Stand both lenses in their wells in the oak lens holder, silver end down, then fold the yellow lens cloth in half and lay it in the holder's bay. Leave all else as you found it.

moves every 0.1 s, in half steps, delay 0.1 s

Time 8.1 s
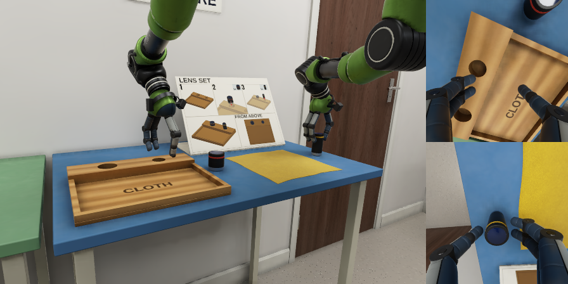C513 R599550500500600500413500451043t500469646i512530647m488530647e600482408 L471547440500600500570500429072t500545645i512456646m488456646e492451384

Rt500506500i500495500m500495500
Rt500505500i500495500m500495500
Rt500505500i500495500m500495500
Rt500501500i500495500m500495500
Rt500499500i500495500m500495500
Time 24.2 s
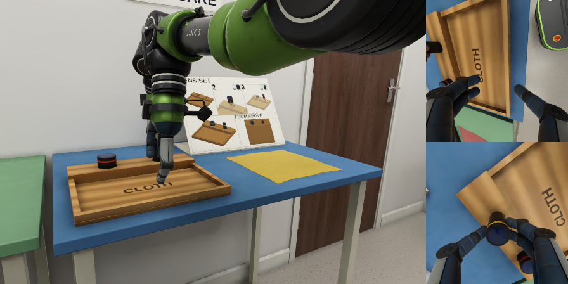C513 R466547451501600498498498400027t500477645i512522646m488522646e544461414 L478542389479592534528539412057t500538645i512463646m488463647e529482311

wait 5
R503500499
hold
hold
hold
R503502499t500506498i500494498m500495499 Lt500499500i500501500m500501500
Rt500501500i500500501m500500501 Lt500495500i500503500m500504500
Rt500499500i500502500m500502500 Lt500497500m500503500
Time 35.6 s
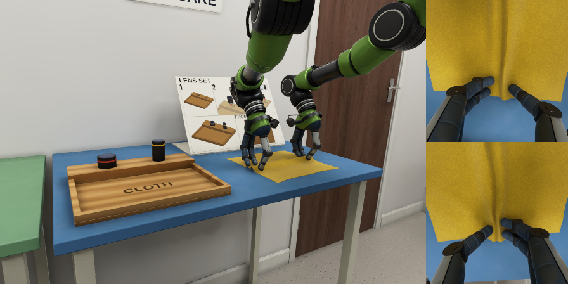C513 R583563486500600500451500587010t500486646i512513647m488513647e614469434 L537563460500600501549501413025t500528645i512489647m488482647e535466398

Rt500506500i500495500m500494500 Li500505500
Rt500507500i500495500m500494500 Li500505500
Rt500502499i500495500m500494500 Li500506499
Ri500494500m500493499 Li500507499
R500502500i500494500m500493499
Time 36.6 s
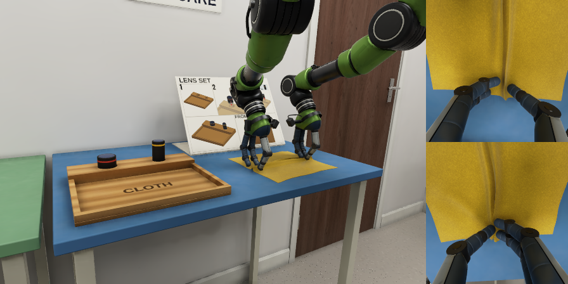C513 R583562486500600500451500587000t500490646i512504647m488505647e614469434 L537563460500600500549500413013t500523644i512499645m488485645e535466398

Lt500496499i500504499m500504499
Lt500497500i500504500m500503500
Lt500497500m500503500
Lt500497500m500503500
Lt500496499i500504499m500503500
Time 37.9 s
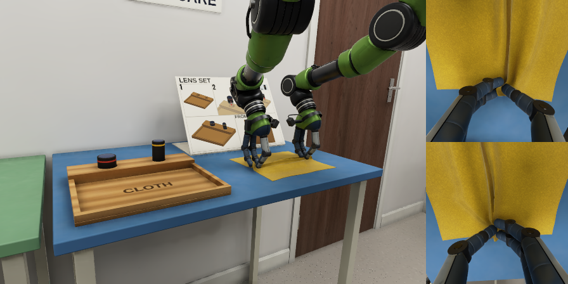C513 R583562486500600500451500587000t500492645i512504646m488504647e615470433 L537562460500600500549500413000t500516644i512503646m488495644e535467398

R500464496519500510500 L500462496t500496499
R502452494531500519500 L500452496502500502500
R505444492534500521500 L500446496511500507500
R505444492531500517500 L502446494521500512500
R502458494519500512500 L502460494521500512500m500501500
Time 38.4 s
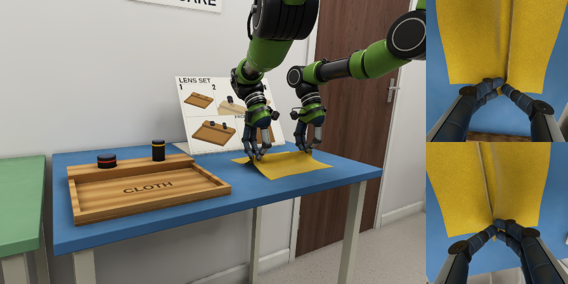C513 R583554486491598515452483586000t500492645i512504646m488504647e624478418 L537554460498600503549504413000t500515644i512502646m488495644e536472389

hold
R500490500504500502500
R500498502
Lt500496499
L500498496
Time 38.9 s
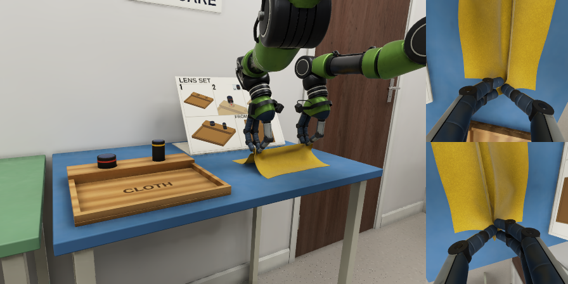C513 R583550486488597521452475584000t500492645i512504646m488504647e625479415 L537551460494599511549513414000t500515644i512502646m488496644e537474384

hold
hold
hold
hold
hold
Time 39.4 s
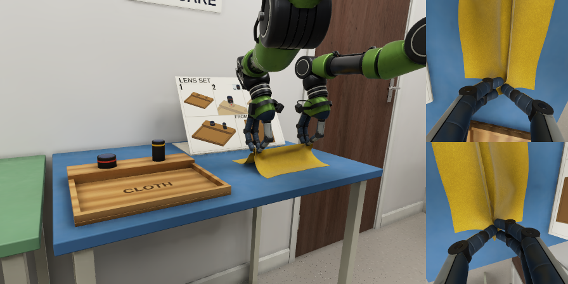C513 R584550485488597521452475584000t500492645i512504646m488504647e626479415 L537550459494599511549513414000t500515644i512502646m488496644e537475384

R500486498506500502500 L500486498508500505500
R500472496511500507500 L500472496515500509500
R502456494521500512500 L502456494525500514500
R502446494527500514500 L502446494533500519500
R502438494531500517500 L503438492538500521500
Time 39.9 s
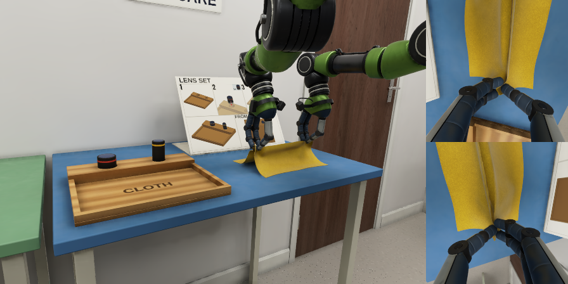C513 R583546486484595528454468583000t500492645i512504646m488504647e629481409 L537546460489598519548522415000t500515644i512502646m488496644e538478376

R502434494533500519500 L503434492542500523500
R498430494533500519500 L499430492544500524500
R493426491533500519500 L493426491542500523500
R471418484527500514500 L471418484535500519500
R444416473521500512500 L444416473527500514500
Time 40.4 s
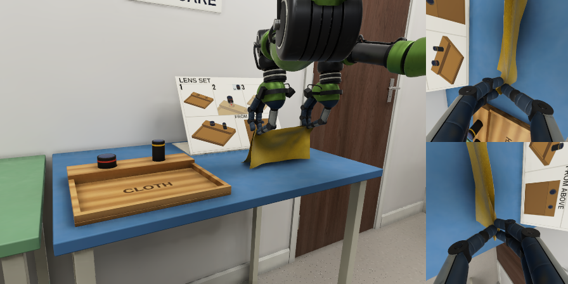C513 R583533485473584547459446573000t500492645i512504646m488504647e636483397 L537533459474585545542552426000t500515644i512502646m488496644e540482359

R411432463 L409434463517500509500
R385458453 L383458454509500507500
R370478447 L368480449
R364492445500500500500 L364492447
R362496443498502500500 L362498445
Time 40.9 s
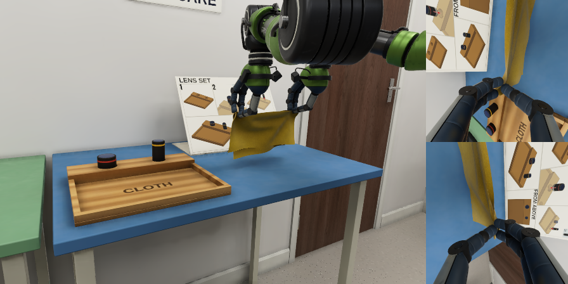C513 R564522478470579553461439569000t500492645i512504646m488504647e631482399 L517522452470579554539561431000t500515644i512502646m488496644e538483349

R362498443 L362498445500500502500
R362498443496500498500 L362498445
R364500443494500498500 L362498447500502502500
R362500443490500495500 L362500447
R362500443488500495500 L362500449
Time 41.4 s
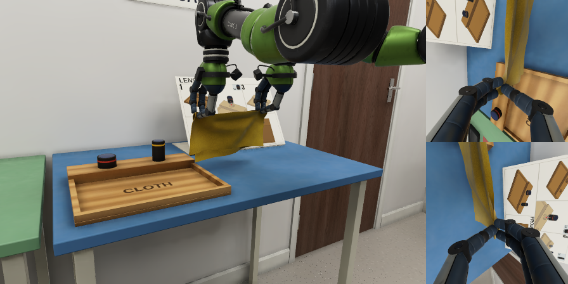C513 R534522466472581552461441571000t500492645i512504646m488504647e616479405 L487522441471579554538561431000t500515644i512502646m488496644e537483348

R362498445486500495500 L362500449
R362498445485500493500 L362498447
R364496445485502493500 L362498447498500500500
R364496445 L362498447
R368496443 L364496447496500500500
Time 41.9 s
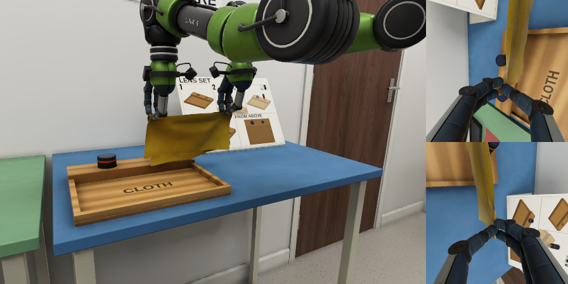C513 R509522456477586545459449576000t500492645i512504646m488504647e592468411 L462522432472579554538561430000t500515644i512502646m488496644e530482354

R372498446500500502500 L370498447496500500500
R382504450 L381502452494500500500
R399514456504500504500 L397512458494500500500
R431534462 L429532464492500497500
R465556467504498502500 L463554467490498497500
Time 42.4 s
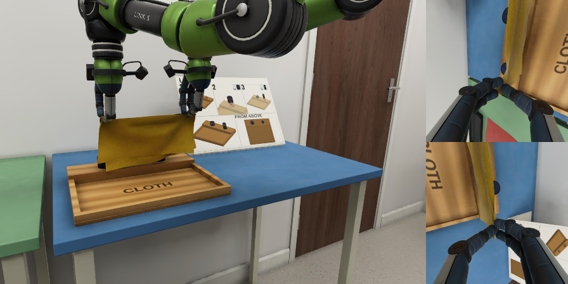C513 R484524446477586545460449576000t500492645i512504646m488504647e571451410 L437524422473581552538559428000t500515644i512502646m488496644e517479359

R497566462504498502500 L495564461490498497500
R520566453506498504500 L518566451492498497500
R533562442 L531562444
R537560437504500504500 L535558439500500500500
R537558437504500502500 L537558437502500502500
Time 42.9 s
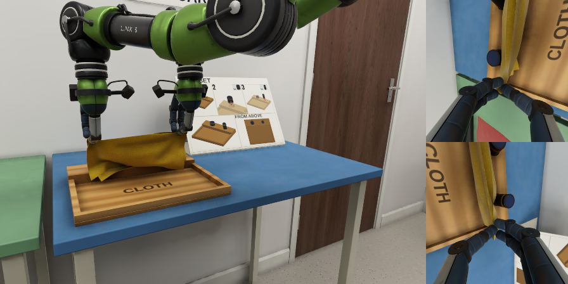C513 R484536437475584548460446574000t500492645i512504646m488504647e572453405 L436536414475584548540554426000t500515644i512502646m488496644e520480356

R537558437504500502500 L535558437504500502500
R537560437504500502500 L535558437504500502500
R537558437504500502500 L535558437504500502500
R537558437504500502500 L537558437
R537556437 L537556437502500502500
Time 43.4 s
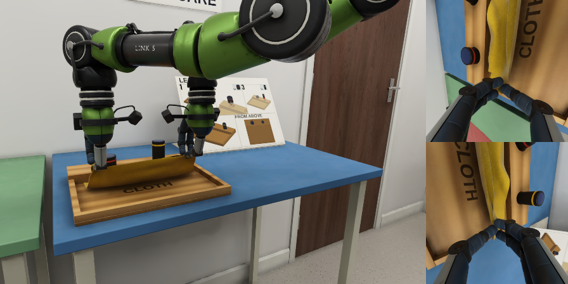C513 R490548425474583550461444573000t500492645i512504646m488504647e579460399 L443548401474583550539556427000t500515644i512502646m488496644e530482350

R535552443 L533550442
R530544450 L528542450
R521528468 L519528467
L511514483
hold
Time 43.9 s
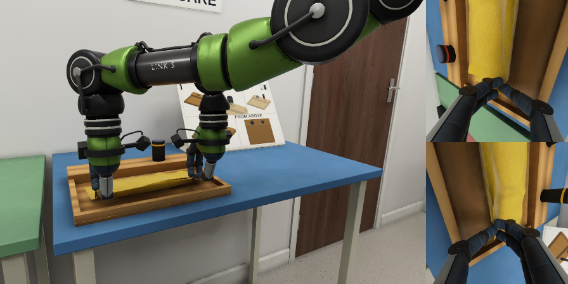C513 R496557415473582551461443572000t500492645i512504646m488504647e581463395 L448557391473582550539557428000t500515644i512502646m488496644e536483347

hold
hold
L502498498
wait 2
R504498500
L504498500
hold
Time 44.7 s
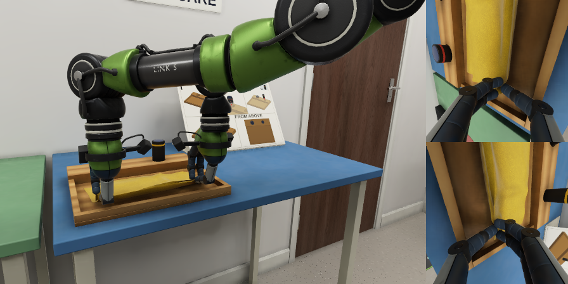C513 R496558415473582550461443572000t500492645i512504646m488504647e582463395 L448558391473582550539557427000t500515644i512502646m488496644e536483347

hold
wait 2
R504496500t500507497i500496498m500494497 L502496498t500497499i500502498m500499500
R504492500t500500498i500504499m500503498 L502492498t500501500i500493500m500493502
Rt500491500i500512500m500512499 Lt500504502i500483501m500487503
R502492498t500488501i500515501m500514500 L500492498t500505502i500480501m500486502
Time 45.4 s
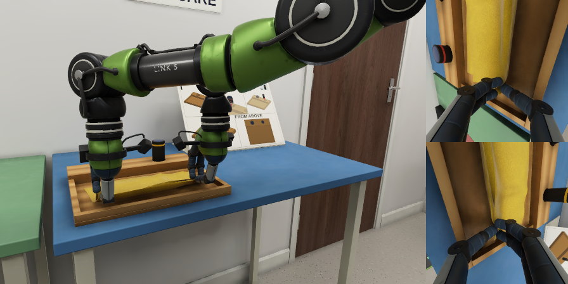C513 R496557415473582550461443572000t500491644i512507645m488507646e582464395 L449557391473582550539557427004t500516644i512497646m488491645e536483346

R504494500t500488501m500513501 L498494498
R508494501t500494501 L494494498
R514494505t500498500m500503500 L491494493t500501500
R521492510 L483492489
R535490517 L473488482
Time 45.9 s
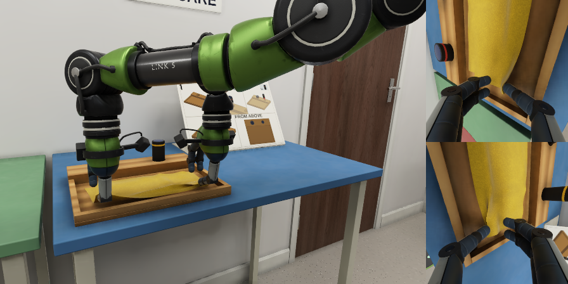C513 R498556416473582550461443572022t500480646i512519647m488519647e585465395 L447556390473582550539557427021t500520646i512481646m488481646e535483347

R544486522 L462484477
R554478526 L452476472
R558468529 L446468470
R556450529 L448450470
R550434524 L454434474
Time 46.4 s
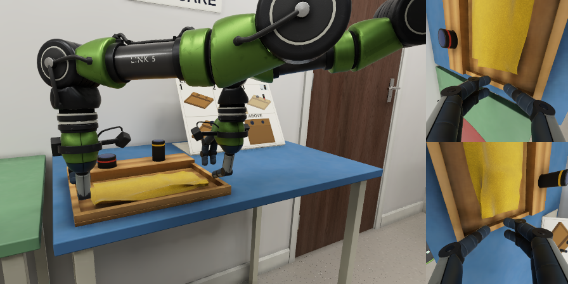C513 R507551421473582550461443573022t500480646i512519647m488519647e599473396 L438552385473582550539557428021t500520645i512481647m488481646e529482348

R539420517 L466418479
R529414512 L477412486
R519422508 L487420491
R512436503 L494436496
R506458500 L498458498
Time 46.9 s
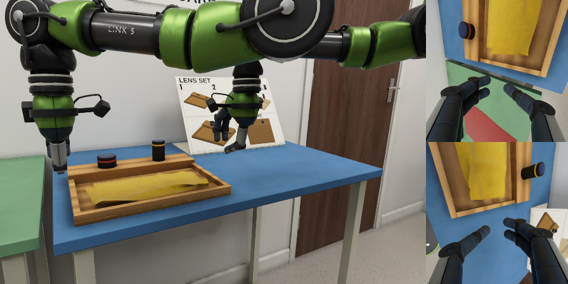C513 R512536424473582550461443572022t500480646i512519647m488519647e606477396 L432536382473582550539557427021t500520645i512481647m488481646e525482348

hold
R502492500 L502490498502500500500
hold
hold
hold
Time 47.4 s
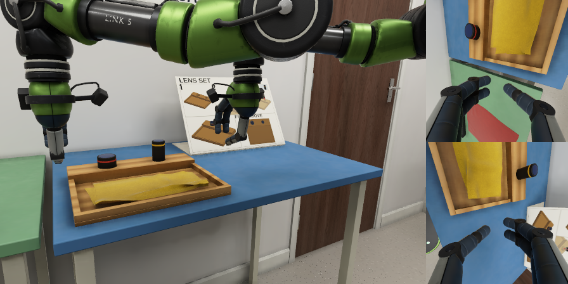C513 R513534424473582550461443572022t500480646i512519647m488519647e606477396 L432534382473582551539557428021t500520645i512481647m488481646e525482348

hold
hold
L502500500
hold
hold
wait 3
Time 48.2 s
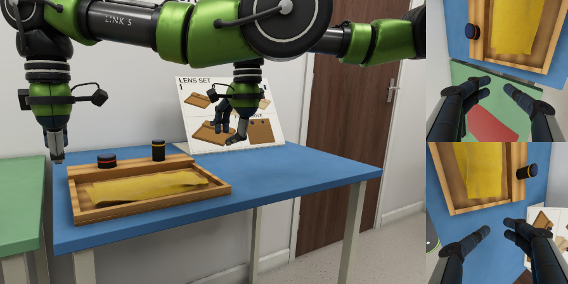C513 R512534424473582550461443572022t500480646i512519647m488519647e606477396 L432534382473582551539557428021t500520645i512481647m488481646e525482348

hold
hold
hold
hold
hold
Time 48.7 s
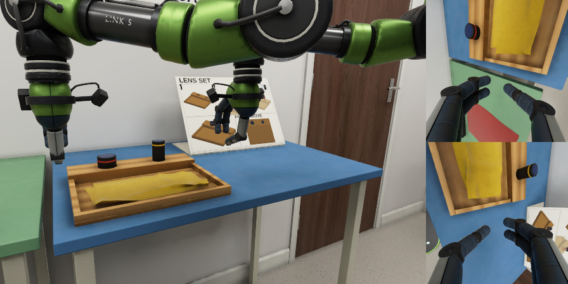C513 R513534424473582550461443572022t500480646i512519647m488519647e606477396 L432534382473582551539557428021t500520645i512481647m488481646e525482348

done
